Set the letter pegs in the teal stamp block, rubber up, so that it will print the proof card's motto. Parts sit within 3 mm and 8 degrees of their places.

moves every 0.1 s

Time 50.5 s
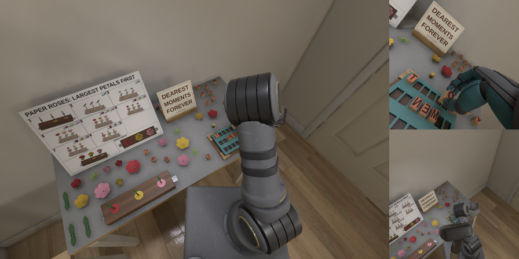C558 R546663361484599502455491589015t512525604i520553606m506553605e524561303 E501557

R533512492507493506500
R518507494
hold
hold
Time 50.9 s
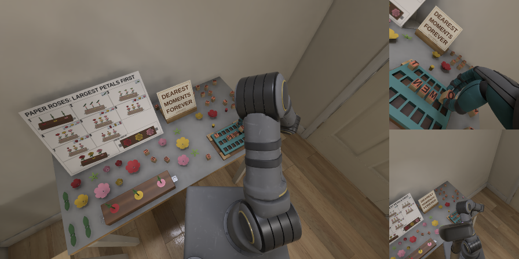C558 R552666359480598506452485586015t512525604i520553606m506553605e531566310 E501557

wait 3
R500500501
hold
hold
R500500500
hold
hold
R500501500
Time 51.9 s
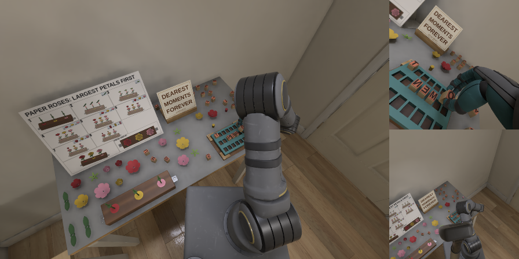C558 R552666359480598506452485587015t512525604i520553606m506553605e531566310 E501557

R500506500500501502500
R501511500500503503500
R501514500
R500512500
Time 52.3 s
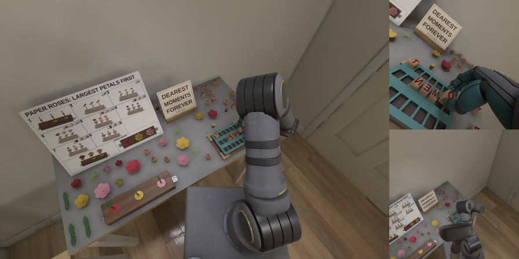C558 R552669359478597506455484588015t512525604i520553606m506553605e532568312 E501557

R500509500
R500505500
R502503500
R503501499
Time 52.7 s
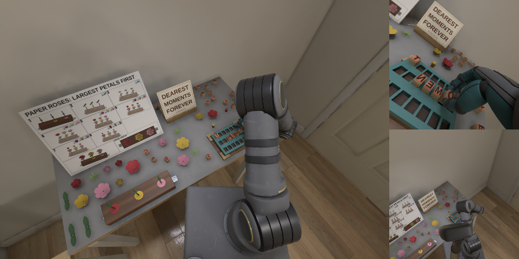C558 R552671359478597506455484588015t512525604i520553606m506553605e532570313 E501557

R502501500499500496500e493500499
R500501500498500492500t503513496m499494498
R497501501497500488500
R496502501497500487500
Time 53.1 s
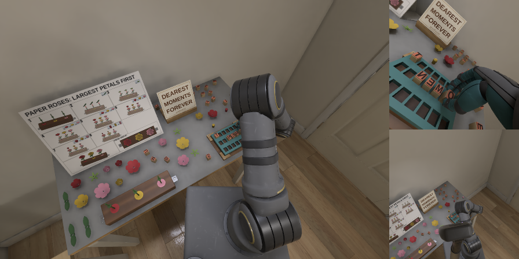C558 R552672359485599504454489588015t513525604i520553606m505553605e529569312 E501557

R496504501497500488500
R497506501497500491500
R498505501
hold
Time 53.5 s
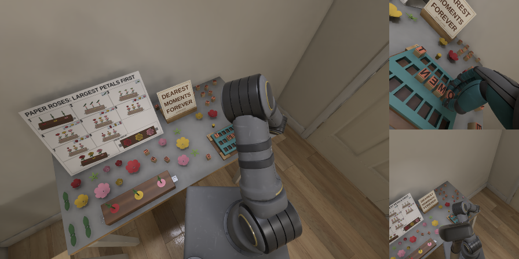C558 R551674359497600501453498588015t514525604i520553606m505553605e525568310 E501557

R500501500500500499500
hold
Rt501513496
Rt500510497i499494498m500496498
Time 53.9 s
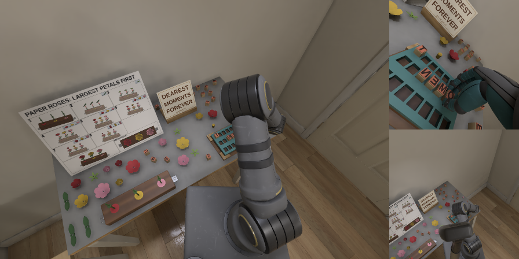C558 R551674359498600501453498588015t514525604i520553606m505553605e524568310 E501557

R500499500t500503499i500498499m500498499
Rt500499500i500501500m500501500
Rt501499500i500502500m500501500
R501499500t501499500i500502500m500502500
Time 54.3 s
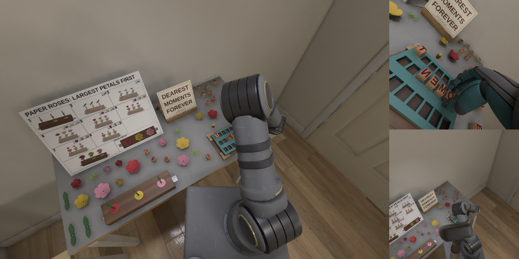C558 R551674359498600501453498588019t513523604i520554606m505554605e524568310 E501557

R501498500t500498500i500503500m500503500
R501496500t500496500i500505500m500504500
R500490501
R498485503t500498500i500502500
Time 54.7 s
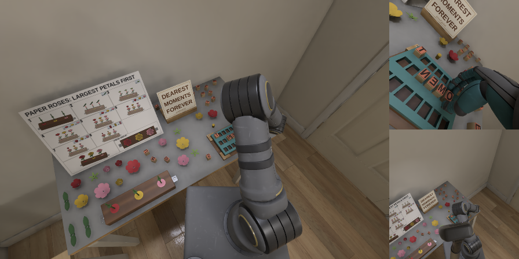C558 R551673359498600501453498588026t513520604i520559606m505558605e524567309 E501557

R490485513501495499500t500497500i500502500m500503500
R480489525502490497500
R470495539503484495500e486511505
R463499548503481494500
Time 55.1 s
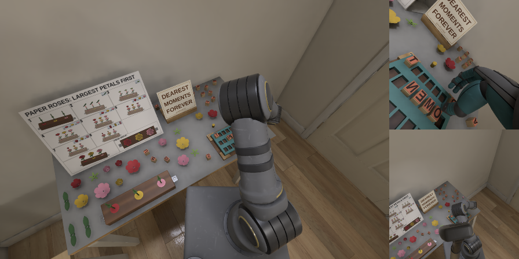C558 R545668367501600503444498583031t513518604i520561606m505561605e522566308 E501557

R460501553504480494500
R459501555505480495500
R460501555505480496500
R460502554505481496500
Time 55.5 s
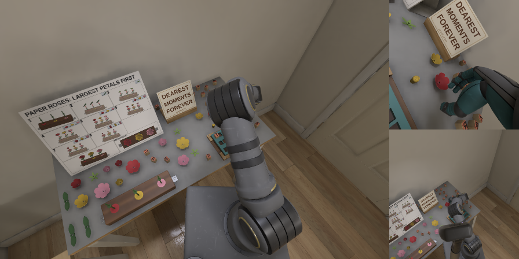C558 R531669386507599508425500566031t513517604i520561606m505561605e518575313 E501557

R462506550505482496500
R466510545506484497500
R474512535506487497500
R481511526505491498500
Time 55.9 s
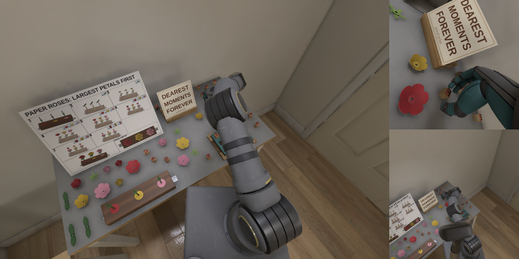C558 R518672403509598515413500550031t513517604i520561606m505561605e518588319 E501557

R490507514
R497503507502498500500
hold
hold
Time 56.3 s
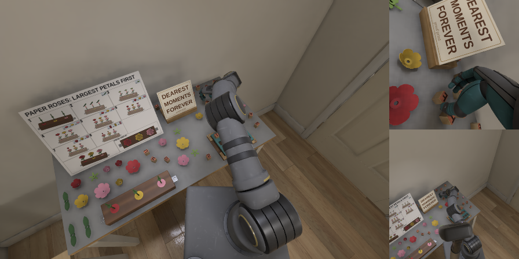C558 R516673407509598518411500546031t513517604i520561606m505561605e518592321 E501557

hold
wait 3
R502499499
hold
hold
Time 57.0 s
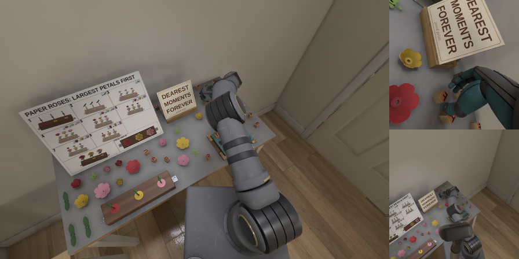C558 R516673406509598518411500546031t513517604i520561606m505561605e519592321 E501557

hold
R500506500
R499512501t500503500i500496500m500497500
R499515501t500505500i500494500m500495500
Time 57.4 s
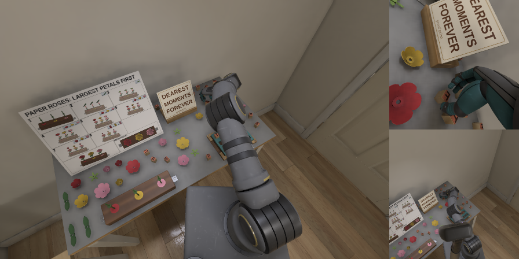C558 R516676407509598518411500546028t513519604i520559606m505560605e519593321 E501557

R500511500i500494500m500495500
R500506500t499504500i500494500m500495500
Rt499504500i500494500m500495500
Rt500504500i500494500m500495500
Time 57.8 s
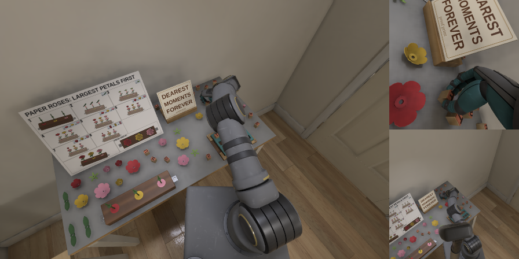C558 R516678407509598518411500546018t512523605i521552606m505554606e519595322 E501557

R501498500t500499500i499499499m500495500
R501491499t501504499i499497499m500498499
R502482498t501510497i499495498m500497498
R508475490500501500500t501516496i499493498m500496497
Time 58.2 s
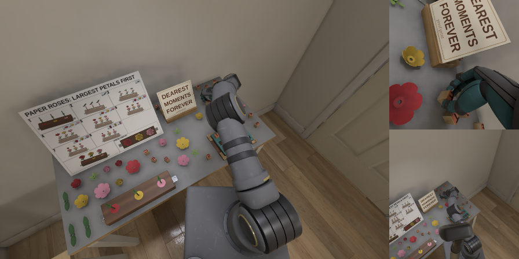C558 R516675406509598519411500546016t513523604i520551606m505552605e519593321 E501557

R517471481500503501500i499493498
R529472468499507503500i498492498m499494498e497462484
R538475459498511504500
R544482453498514506500
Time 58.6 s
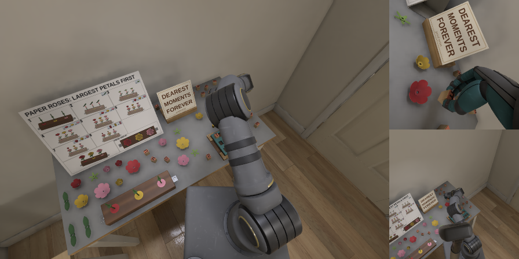C558 R526665395507598517416497554015t512524604i520551606m505552605e518580316 E501557

R546488450498516507500
R547495449498517507500
R547498448498518507500
R546500447499518507500
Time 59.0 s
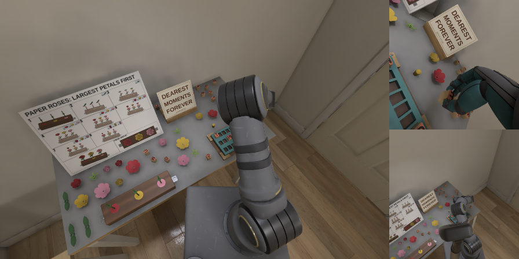C558 R542663377502599515430491570015t512524604i520551606m505552605e522569310 E501557

R546501447500518506500e516483489
R543503450500518506500e515488492
R539504454500516505500e514492496
R530505462500513504500
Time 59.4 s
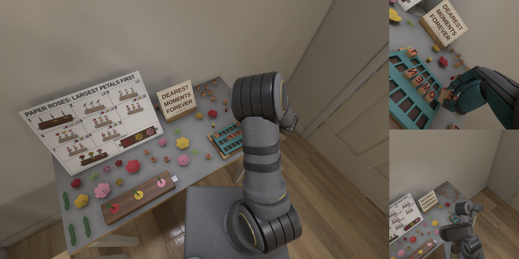C558 R557664359498599516447485583015t512524604i520551606m505552605e528563306 E501557

R522506471500508502500
R512505483
R506503493499502500500
hold
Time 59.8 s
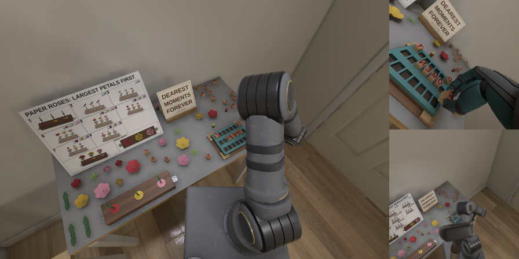C558 R561666353498599516452485586015t512524604i520551606m505552605e531563307 E501557

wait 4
R500500501
hold
hold
R500500500
hold
hold
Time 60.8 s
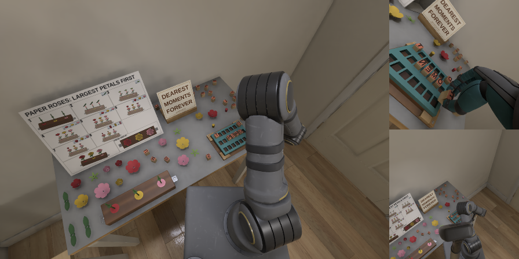C558 R561666353498599516452485587015t512524604i520551606m505552605e531563307 E501557

R500506501499504503500
R501511501498508506500
R501514501
R501512500499504503500
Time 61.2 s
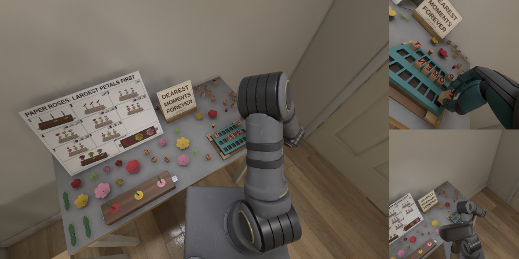C558 R561670353494599514459485590015t512524604i520551606m505552605e532565309 E501557

R500509500
R500506500
R502503500
R503501499500500499500
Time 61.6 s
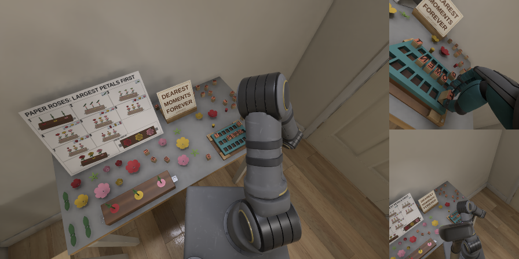C558 R561672353494599514460485590015t512524604i520551606m505552605e532567311 E501557

R502500500499500496500
R500501500498500492500
R497502501497500488500
R496503501496500487500t500511497i499493497m500495498
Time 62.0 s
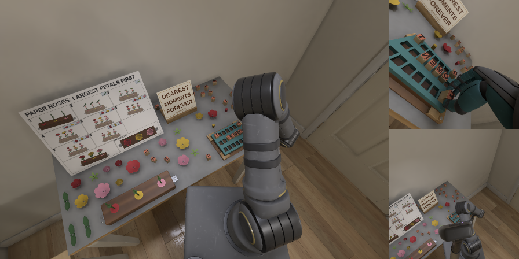C558 R561672353504599512458491590015t512524604i520551606m505552605e530566309 E501557

R496505501497500488500t500509498i500494498m500496499
R497507501497500491500
Rm500496498
R499503500
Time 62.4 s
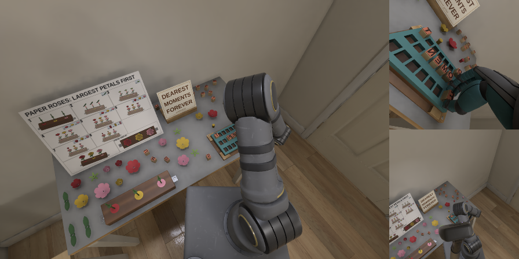C558 R560674354514599508458498591016t512524604i521551606m505553605e525565308 E501557

R500500500500500499500
hold
hold
Rt501507498i499495499m500497499
R500499500t500502500i500498500m500499500
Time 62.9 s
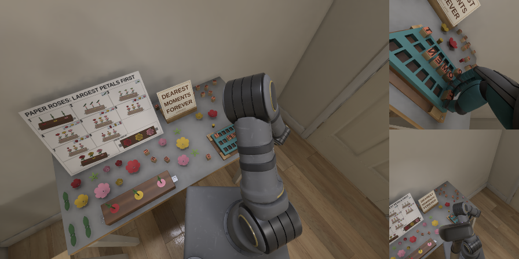C558 R560674354514599508458498591016t512524604i521551606m505553605e525565308 E501557

Rt500499500i500501500m500501500
Rt500499500i500501500m500501500
R501499500t500498500i500502500m500502500
R501497500t500498500i500503500m500503500
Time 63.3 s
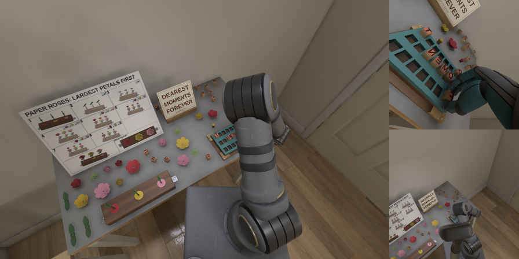C558 R560674353514599508458498591019t511522605i521553606m505554606e525565307 E501557

R501490500t500495500i500506500m500505500e498494494
R501484503500501500500t501500500i499503500m500501500e498490489
R503482515500506500500t501497500i499506499m500504500
R506485531500513499500
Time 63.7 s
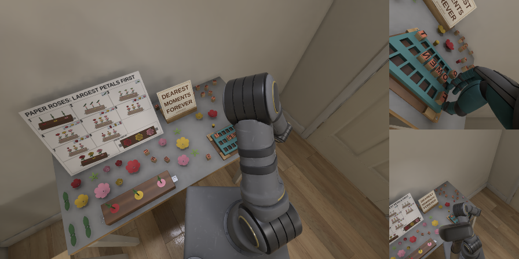C558 R560670355514599508460498592026t512519605i520558606m505558606e524562305 E501557

R510492547500521498500
R513500556499527497500
R515508558499528497500e493525521
R515512555500525497500
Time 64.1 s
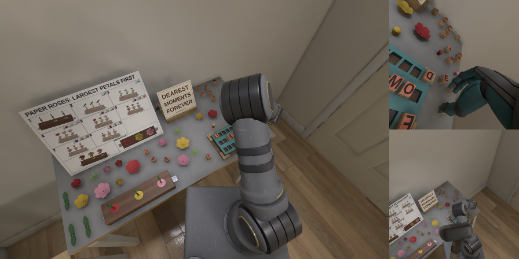C558 R565669373519598502488501599031t512517605i520561605m505561606e523566308 E501557

R513514545501519498500
R510513533501514498500
R507509519501508499500
R503504509
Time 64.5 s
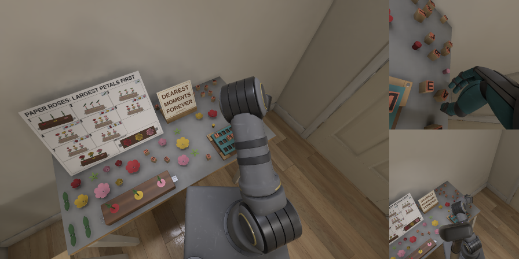C558 R569673385521598498507500600031t512517605i520561605m505561606e525574314 E501557

hold
hold
hold
R500507501
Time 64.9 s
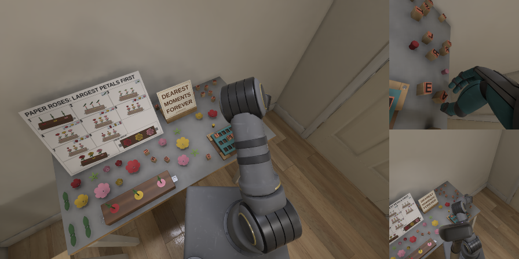C558 R569673386521598499508500600031t512517605i520561605m505561606e525574315 E501557

R500513502500501500500t501505500i500498500m500497500
R500515502t501507500i500495500m500495500
R500511501m500495500
Rt500505500i500495500m501494500
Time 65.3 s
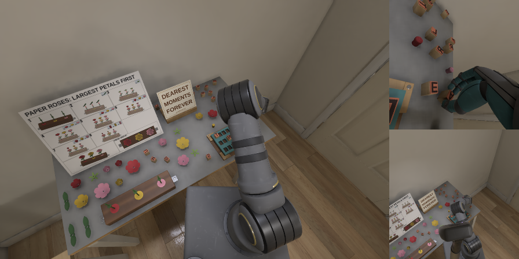C558 R569678387521598498509500600021t513524605i520557605m505556606e524578317 E501557

Rt500504500i500495500m501494500
Rt500505500i500495500m500494500
R501499500t500500499i500497500m500500499
R501492500t500507498m499497498
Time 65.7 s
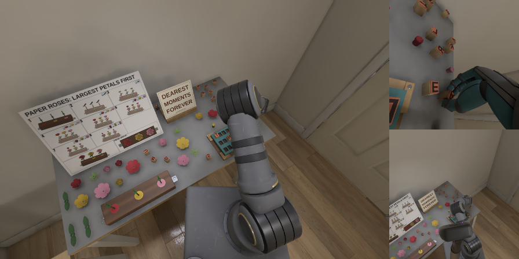C558 R569678387521598498509500600018t513523605i520554606m506554606e523578317 E501557

R500483499500502500500t501512496i499497498m500494497
R496477497502510501500t501516495i499495498m500492497
R492477494503521502500i499494498
R489477492505533502500t501514496
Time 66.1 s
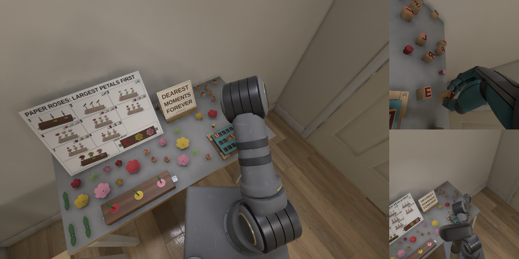C558 R567671385519598498524498597015t513526604i520554605m506553605e525572313 E501557

R488477491505540501500e512475483
R489483490505544501500e507486490
R490490490504546501500
R489497489503546501500
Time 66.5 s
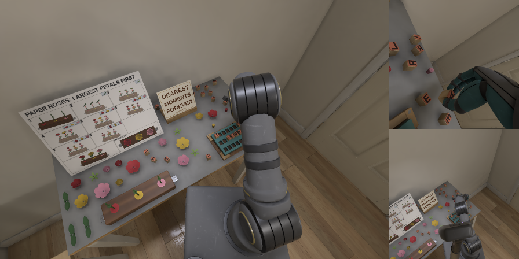C558 R563665382515599495571493570015t513526604i520554605m506553605e527566309 E501557

R486498487504546501500
R484499485504546500500
R483498484504546499500
R482499484503546498500
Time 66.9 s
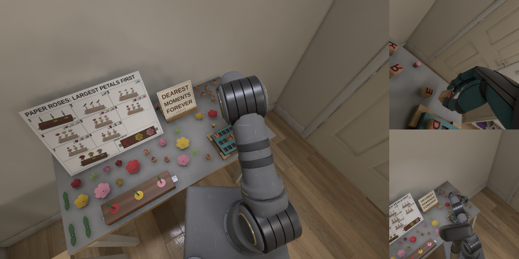C558 R557664377511599492597490520015t513526604i520554605m506553605e523570311 E501557

R481498485503545498500
R481499484502545498500
R481499484501546498500
R481500484500546498500
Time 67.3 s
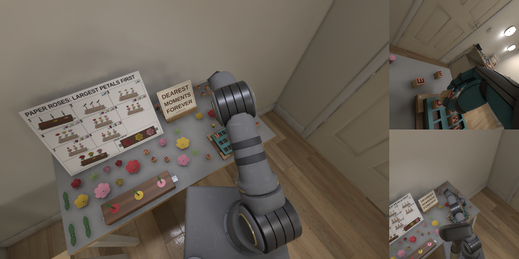C558 R550664371509599490593488465015t513526604i520554605m506553605e520577315 E501557

R481500485500546498500
R482502486499544498500
R484504488499540499500
R488506492499533499500
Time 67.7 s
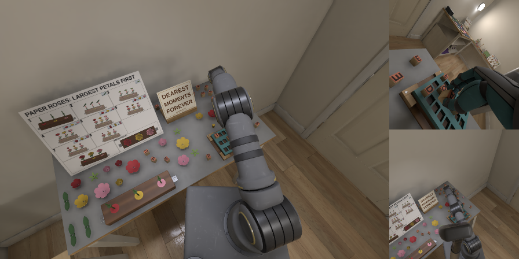C558 R543664366505599486562486423015t513526604i520554605m506553605e522586320 E501557

R492506495499525500500
R496505498499515500500
hold
hold
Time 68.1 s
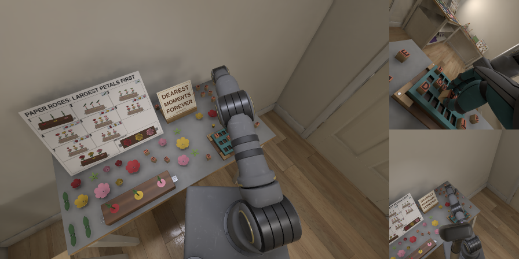C558 R541666365502599484547485413015t513526604i520554605m506553605e525591322 E501557

hold
R500506500500497500500
R499512500499496499500
R499515500499496499500
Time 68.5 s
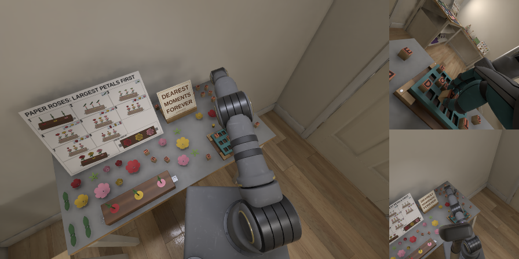C558 R541669365503599483550484415015t513526604i520554605m506553605e524593323 E501557

R500513500
R501509500
R501505500
R500502501
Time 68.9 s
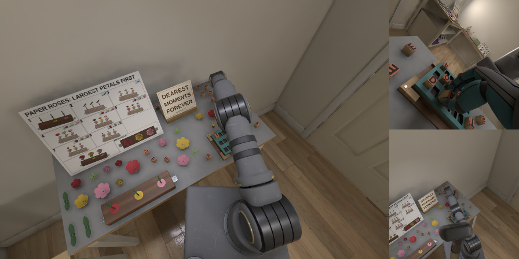C558 R541672365504599483551484416015t513526604i520554605m506553605e524595323 E501557

R498501501
R499501500501500504500
R501501499502500508500
R504501499504500512500
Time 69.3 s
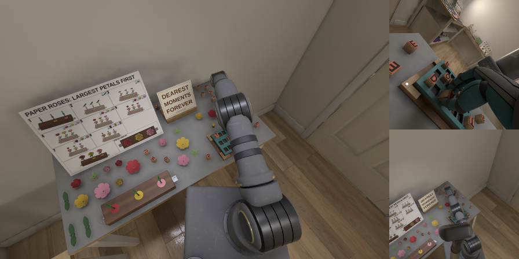C558 R541672365498599485552488415015t513526604i520554605m506553605e524594323 E501557

R504502499504500513500
R504504499503500512500
R504506499502500509500
hold
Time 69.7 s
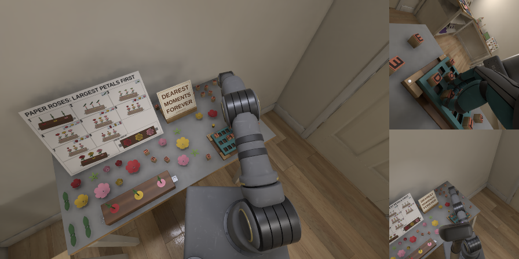C558 R541674365485598488553498415015t513526604i520554605m506553605e528590323 E501557

R502502500501500502500
hold
hold
Rt501510497i499495499m499495498
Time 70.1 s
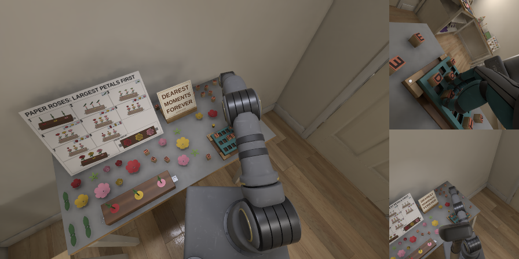C558 R542674365484598489553499415015t513526604i520554605m506553605e529590323 E501557

R501500500t500504499i500498499m500498499
Rt500499500i500501500m500501500
Rt500499500i500502500m500502500
R501499500t500499500i500502500m500503500
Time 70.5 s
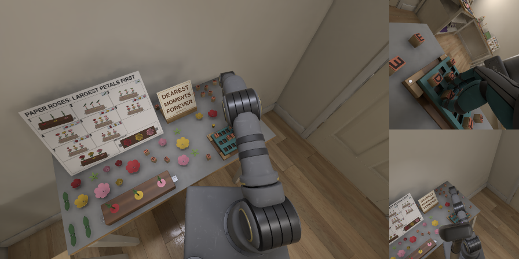C558 R542674365484598489553499415019t513523605i520555605m506553605e529590323 E501557

R501497500t500498500i500503500m500504500
R501491499t500496500i500504500m501507501
R498485498t500497500i500501500m500505501e502488496
R484482492500497501500t500496500i500503500m500505500
